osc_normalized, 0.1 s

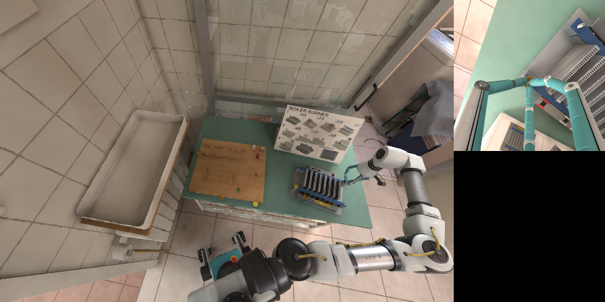R 223 -784 75, 0 -1 -100, 54 84 -1, 5, tips 0 -11 199, 7 4 199, -7 4 199. Base. Camera 154 -33 992, 47 -18 -86, -36 -93 0

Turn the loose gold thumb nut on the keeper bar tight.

[0.001, 0.003, -0.001, 0.010, -0.008, -0.361, 0.87, 0.000, 0.000, 0.000, 0.003, 0.011, -0.001, 0.000, 0.000, 0.000, 0.000, 0.000, 0.000]
